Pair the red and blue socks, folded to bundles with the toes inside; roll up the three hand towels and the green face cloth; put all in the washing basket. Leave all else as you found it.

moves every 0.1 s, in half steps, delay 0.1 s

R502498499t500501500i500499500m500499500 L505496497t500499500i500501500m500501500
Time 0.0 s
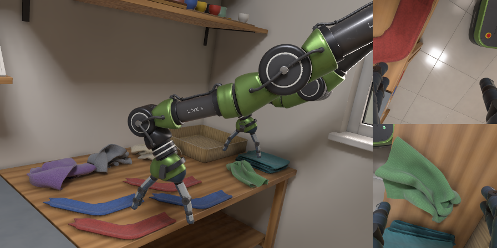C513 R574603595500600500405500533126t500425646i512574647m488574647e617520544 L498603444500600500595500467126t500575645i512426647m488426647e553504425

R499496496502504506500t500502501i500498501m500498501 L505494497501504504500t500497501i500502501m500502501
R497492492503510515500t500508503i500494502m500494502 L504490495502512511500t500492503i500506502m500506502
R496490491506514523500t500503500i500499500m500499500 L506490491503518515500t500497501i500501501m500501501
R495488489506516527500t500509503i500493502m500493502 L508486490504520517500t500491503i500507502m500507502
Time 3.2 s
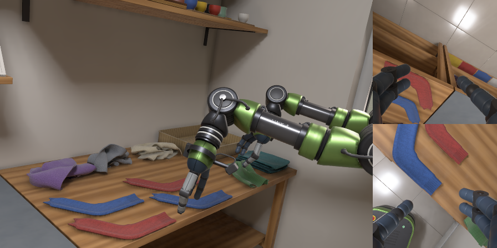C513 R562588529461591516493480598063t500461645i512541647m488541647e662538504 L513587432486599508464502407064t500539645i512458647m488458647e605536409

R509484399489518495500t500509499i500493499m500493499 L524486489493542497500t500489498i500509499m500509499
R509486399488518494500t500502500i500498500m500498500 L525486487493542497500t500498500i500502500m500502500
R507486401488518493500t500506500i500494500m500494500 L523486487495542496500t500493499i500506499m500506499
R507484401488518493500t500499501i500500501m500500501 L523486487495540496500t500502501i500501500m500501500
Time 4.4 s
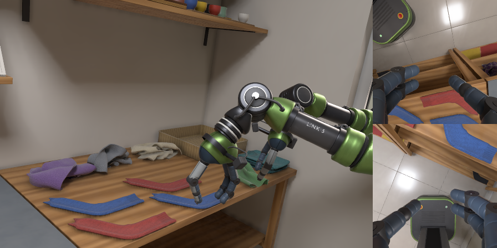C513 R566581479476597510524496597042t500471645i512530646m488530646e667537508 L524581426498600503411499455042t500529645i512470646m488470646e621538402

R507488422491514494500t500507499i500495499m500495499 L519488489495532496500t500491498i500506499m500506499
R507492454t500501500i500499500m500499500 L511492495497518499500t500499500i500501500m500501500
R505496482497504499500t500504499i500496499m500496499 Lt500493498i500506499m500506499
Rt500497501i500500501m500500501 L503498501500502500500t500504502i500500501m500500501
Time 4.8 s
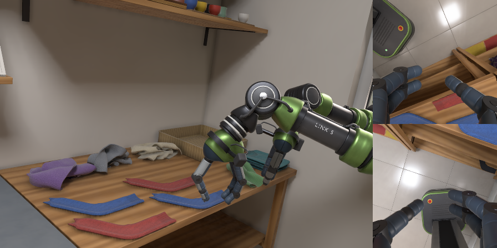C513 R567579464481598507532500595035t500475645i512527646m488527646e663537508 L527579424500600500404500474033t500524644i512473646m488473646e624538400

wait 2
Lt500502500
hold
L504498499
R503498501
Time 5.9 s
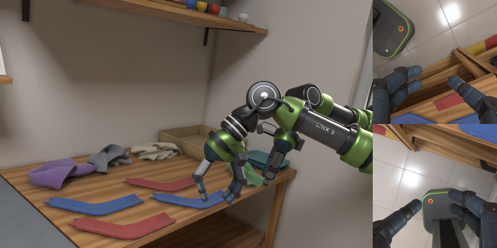C513 R567579464480598507533500595037t500473646i512527647m488527647e663537508 L528579424500600500403500474037t500527645i512474647m488474647e625538400

B512510489
B521517482
B529524475
B536530469
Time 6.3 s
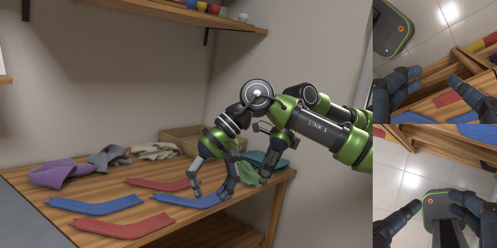C513 R563578465480598507536500593037t500473646i512527647m488527647e659537506 L522578426500600500403500477037t500527645i512474647m488474647e617538399

B542534464
B547537460
B549539457
B551541456
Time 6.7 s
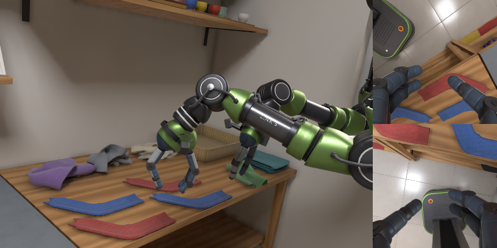C513 R542579467481598509545500589037t500473646i512527647m488527647e643537498 L498579433500600500401500488037t500527645i512474647m488474647e590538396

B551541456
B550540457
B547537459
B543534463
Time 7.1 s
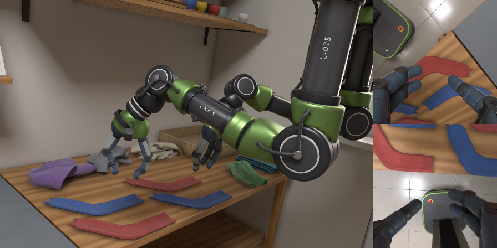C513 R518579474483598512557500582037t500473646i512527647m488527647e623537490 L470579446500600500400500501037t500527645i512474647m488474647e557538397

B538530467
B531526473
B523520479
B515513487
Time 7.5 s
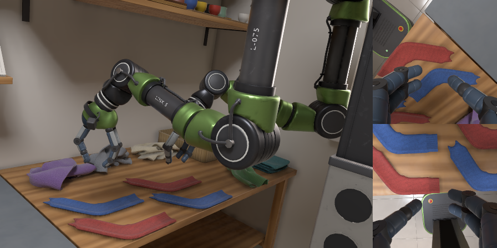C513 R501579482485598513565500576037t500473646i512527647m488527647e607537487 L450579458501600500401501511037t500527645i512474647m488474647e532538401

B507506494
hold
hold
hold
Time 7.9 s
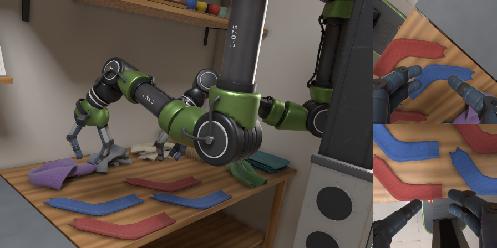C513 R497579483485598514567500574037t500473646i512527647m488527647e604537486 L445579461501600500401501514037t500527645i512474647m488474647e526538402

hold
hold
R498502499 L498502499
R501510498e500512500 L501510498e500512500
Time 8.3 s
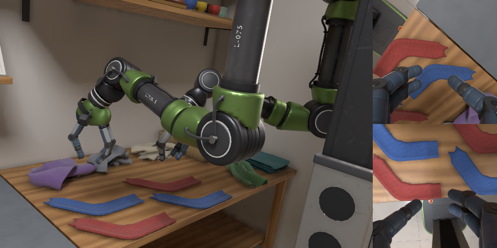C513 R498579483485598514567500574037t500473646i512527647m488527647e603537486 L446579462500600500401500514037t500527645i512474647m488474647e526538402

R506526499e500528500 L506524499e500528500
R506544499e500544500 L506542499e500544500
R503558499e500550500 L503556499e500550500
R501562498e500552500 L501562498e500552500
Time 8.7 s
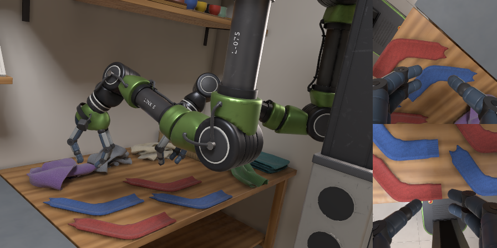C513 R498583483485598514567500574037t500473646i512527647m488527647e603541486 L446583461500600500401500514037t500527645i512474647m488474647e526541402

R500558500e500552500 L500558500e500552500
R501554498e500552500 L501554498e500552500
R503548499e500552500 L503550499e500552500
R503550499e500552500 L503550499e500552500
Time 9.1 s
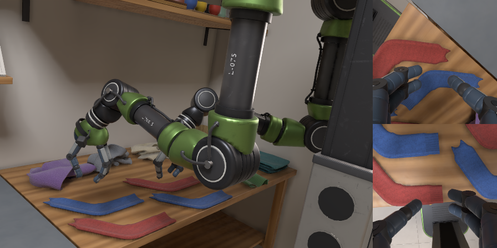C513 R497593483485598514567500574037t500473646i512527647m488527647e603550486 L446593462500600500401501514037t500527645i512474647m488474647e526550402

R503550499e500552500 L503550499e500552500
R503552499e500552500 L503550499e500552500
R501544498e498552499 L501544498e499552502
R501530498e497546501 L501530498e498544503
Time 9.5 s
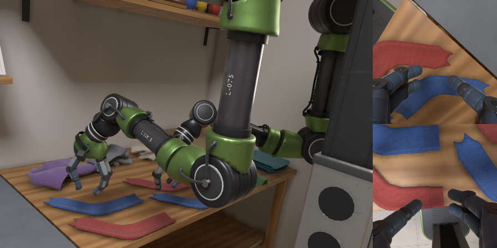C513 R498602483485598514567500574037t500473646i512527647m488527647e604559486 L446602461500600500401500514037t500527645i512474647m488474647e526559402

hold
hold
R503500499
L503500499
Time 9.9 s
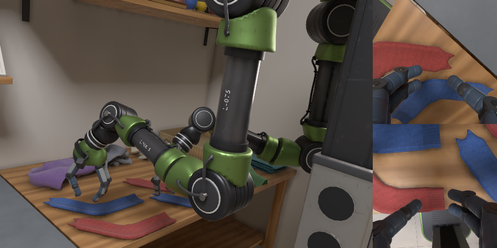C513 R498606483485598514567500574037t500473646i512527647m488527647e603565486 L446606461500600500401500514037t500527645i512474647m488474647e526565402

hold
hold
R501526491492500490500 L504526498
R499554483485500483500 L506554494
R497572479479500477500 L508572491
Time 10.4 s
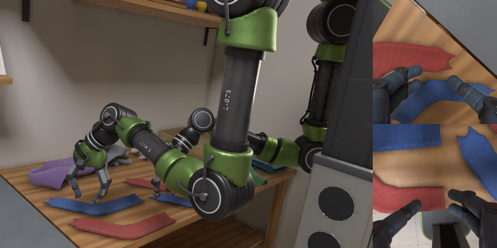C513 R498609483487599512567500574037t500473646i512527647m488527647e603565486 L446608461500600500401500514037t500527645i512474647m488474647e526565402

R497572479479500477500 L506574490
R497564482485500483500 L506566494
R500552488 L505554496
R502534494 L504534498
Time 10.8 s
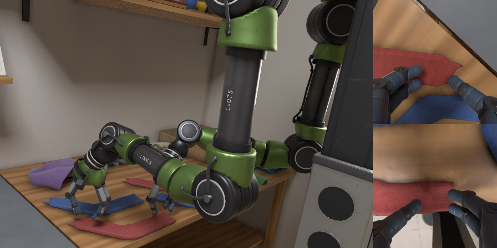C513 R497621479500600501567500574037t500473646i512527647m488527647e596565486 L447621460501600500401501514037t500527645i512474647m488474647e528565400

hold
hold
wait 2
R503500499 L502502501
R503504499 L502504501
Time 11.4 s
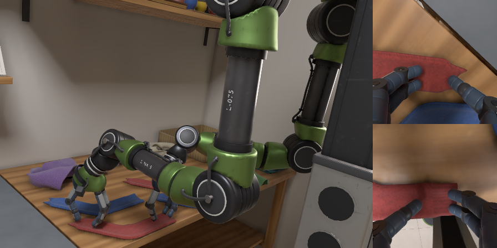C513 R497624479500600500567500574037t500473646i512527647m488527647e595565487 L447624460500600500401500514037t500527645i512474647m488474647e528565400

L503504499
R503506499 L501504498
R501506498 L501506498
R501506498
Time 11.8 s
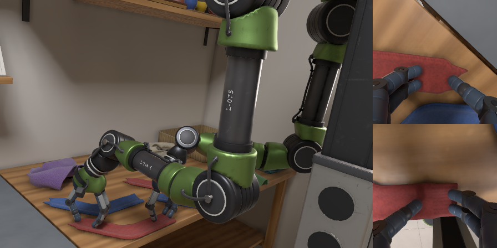C513 R497625479500600500567500574037t500473646i512527647m488527647e595565487 L447625460500600500401500514037t500527645i512474647m488474647e528565400

R501506498 L502504501
R503506499 L502504501
R502506501 L503506499
R502504501 L501506498
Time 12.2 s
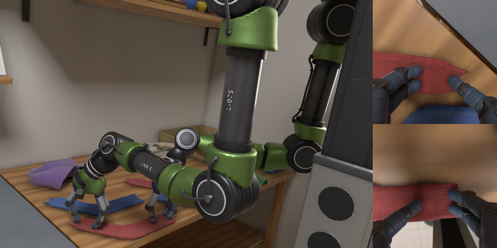C513 R497626478500600500567500574037t500473646i512527647m488527647e595565487 L447626460500600500401500514037t500527645i512474647m488474647e528565400

hold
hold
hold
R501504498i500500499m500500499
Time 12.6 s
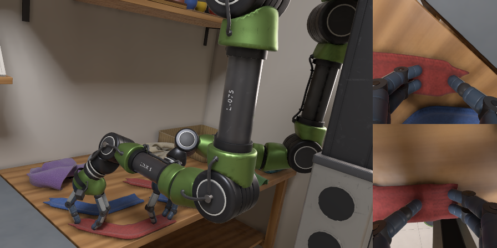C513 R497626478500600500567500574037t500473646i512527646m488527646e595565487 L447626460500600500401500514037t500527645i512473647m488474647e528565400

L503504499t500501500
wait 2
R502504501t500503499i500499500m500499500 L501506498t500498500i500502500m500502500
Rt500509498i500494499m500494499 Lt500492498i500506499m500506499
Rt500515496i500489498m500489498 L501504498t500487496i500510497m500510497
R503504499t500515495i500488497m500488497 Lt500487496i500511497m500511497
Rt500509497i500492498m500492498 Lt500493499i500507499m500506499
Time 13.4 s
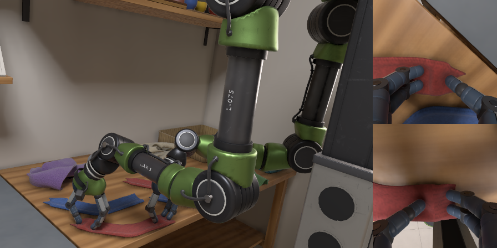C513 R497627478500600500567500574024t500480644i512522645m488522645e595565487 L447627460501600500401501514026t500521644i512478646m488478645e528565400

R501502498t500502500i500497500m500497500 L503502499t500499501i500502501
R501502498t500497503i500501502m500501502 L503502499t500503502m500499501
R501504498t500496503i500502502m500502502 L503504499t500503502m500499502
Ri500502502m500502502 Lt500503502i500498502
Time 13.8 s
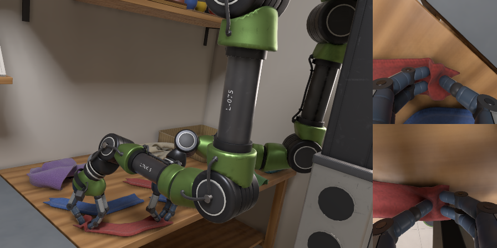C513 R497627478500600500567500574010t500488642i512515644m488515644e595565487 L447627460500600500401500514014t500515643i512484645m488484644e528565400

Rt500497502 Lm500498502
Ri500502501m500502501 Lt500503501
Rt500495501i500504501m500504501 Lt500504501i500496501m500496501
Rt500492502i500506502m500506502 Lt500506501i500494501m500494501
Rt500491502 Lt500506501
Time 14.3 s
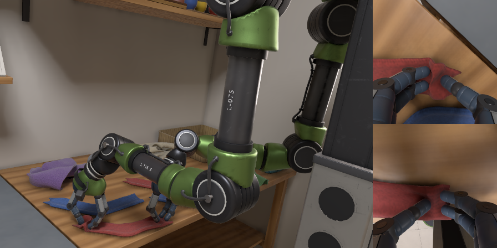C513 R497627478500600500567500574013t500486644i512516645m488516645e595565487 L447627460500600500401500514016t500517644i512484645m488484645e528565400

R504504500t500492502i500506502m500506502 L501504498t500506502i500494502m500494502
Rt500492502i500506502m500507502 Lt500505502i500494502m500494502
Rt500496502i500503502m500504502 Lt500500501i500499501m500499501
Rt500498501i500502501m500502501 Lt500495498i500503499m500503499
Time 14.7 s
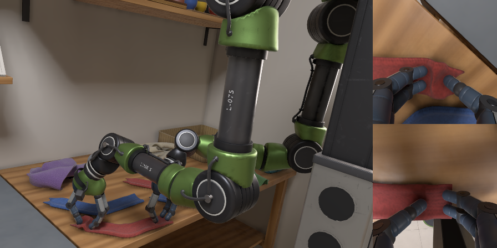C513 R497627478500600500567500574023t500479645i512519646m488519646e595565487 L447627460500600500401500514024t500521645i512481646m488480646e528565400

Rt500503500i500498500m500498500 L504506498t500491497i500507498m500507498
Rt500507498i500495499m500495499 Lt500493498i500506499m500506499
R503506499t500511496i500491497m500492497 Lt500491497i500508498m500508498
Rt500513495i500489497m500490497 Lt500490497i500508498m500508498
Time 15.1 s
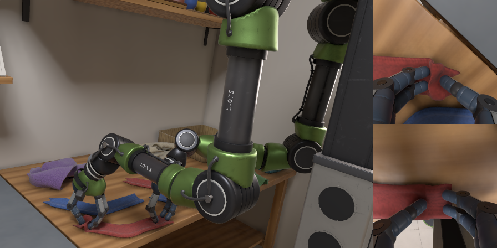C513 R497627478500600500567500574019t500481645i512518646m488518646e595565487 L447627460500600500401500514012t500514643i512485645m488485645e528565400

Rt500509497i500493498 Lt500493498
Rt500503500i500497500m500497500 L500504500t500499500i500502500m500502500
R502502501t500498502i500500501m500500501 Lt500502502i500500502m500499502
R502504501t500496503i500502502m500502502 Lt500504502i500498502m500498502
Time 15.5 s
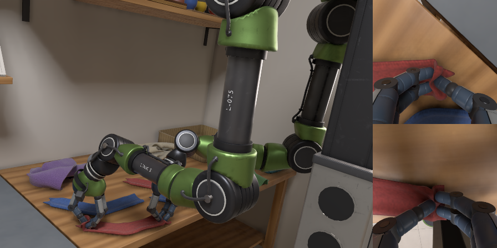C513 R497627478500600500567500574000t500492641i512509643m488509643e595565487 L447627460500600500401500514000t500508641i512491643m488491643e528565400

Lt500504502m500497502
Rt500497502i500503502m500503502 L501506498t500503502
Rt500497502 Lt500503502i500497502m500497502
Rt500496502 Lt500504502
L503506499i500497502m500497502
Rt500495502i500504502m500504502 Lt500504502i500496502m500496502
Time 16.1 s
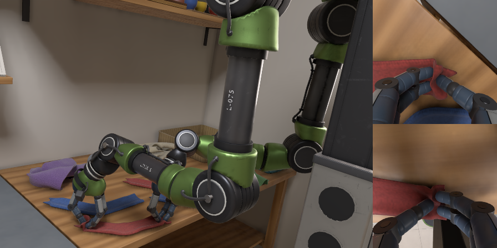C513 R497627478500600500567500574003t500490644i512510645m488510645e595565487 L447627460500600500401500514004t500511644i512490645m488490645e528565400

R503506499t500498501i500502501m500502501 L503506499t500502501i500498501m500498501
Rt500501500i500500501m500500501 Lt500498500i500501500m500500501
R503504499t500503499i500499500m500499500 Lt500495498i500503499m500503499
Lt500496499
R503506499t500506498i500496499m500496499 L501504498t500492497i500506498m500506498
Rt500510495i500492497m500492497 Lt500489495i500508497m500508497
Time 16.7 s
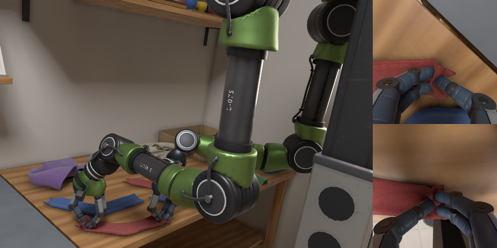C513 R497627478500600500567500574001t500491643i512509645m488509645e595565487 L447627460500600500401500514000t500508643i512491644m488492644e528565400

Rt500516492i500487495m500487495 L501504498t500483491i500514494m500513494
Rt500517491i500486494m500486494 Lt500482490i500515494m500514494
Rt500516491i500485493
Rt500516491 Lm500514494
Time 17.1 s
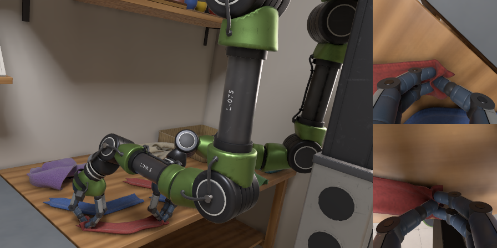C513 R497627478500600500567500574000t500496641i512507644m488502643e595565487 L447627460500600500401500514000t500506642i512493644m488493644e528565400

L501506498t500482490
Rm500490495 Lm500514494
R503506499 L501504498
hold
Li500515493
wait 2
R501492498 L503492499
R498478499 L504478500
R497464501 L507464504
R498452506 L509452508
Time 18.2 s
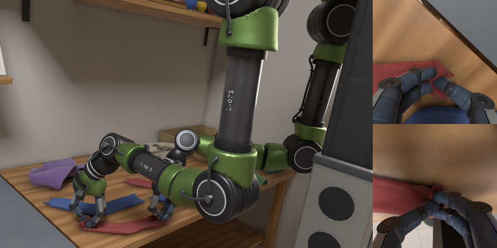C513 R497626478500600500567500574000t500497641i512507644m488502643e595565487 L447626460500600500401500514000t500506642i512493644m488494644e528565400

R505442515i500484493 L510440518m500514493
R509432527 L512432529
R513428539 L514428542
R515432550 L518432550
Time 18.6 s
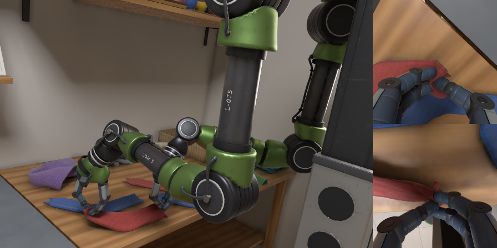C513 R497617481500600500567500574000t500497641i512507644m488502643e595565487 L448617463500600500401500514000t500506642i512493644m488494644e528565400

R522448562m500489495 L522448562
R527466572 L527466572
R532484580 L532482580
R534494584t500515491 L535494586
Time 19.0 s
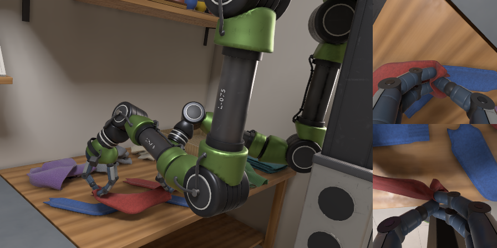C513 R500607491500600500567500574000t500497641i512506644m488502643e596565487 L452607473500600500401500514000t500506642i512493644m488494644e523565404

R537500588 L537498588
R537502588 L537500588
R536502589 L537500588
R537502588 L537500588
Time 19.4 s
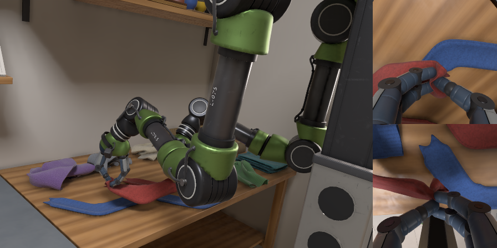C513 R505606504500600500567501574000t500497641i512506644m488502643e597565487 L457606486500600500401500514000t500506642i512493644m488494644e518565412

R537500588 L536500589
R537502588 L536500589
R536502589 L537500588
R534500588 L537500588
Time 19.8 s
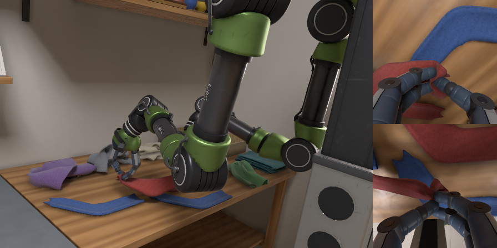C513 R512607519500600500567501574000t500497641i512506644m488502643e595565488 L463607502500600500401500514000t500506642i512493644m488494644e515563423

R535500586 L535500586
R535500586 L535500586
R537500588 L535500586
R534500584 L534500584
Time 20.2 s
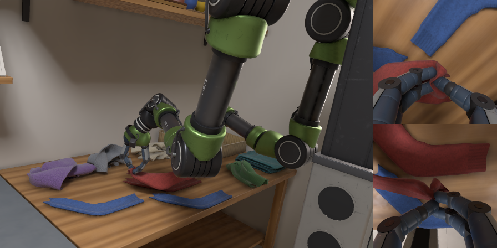C513 R518607537500600500567501574000t500497641i512506644m488502643e592565491 L470607519500600500401500514000t500506642i512493644m488494644e513559435

R524500558 L524500558
hold
hold
hold
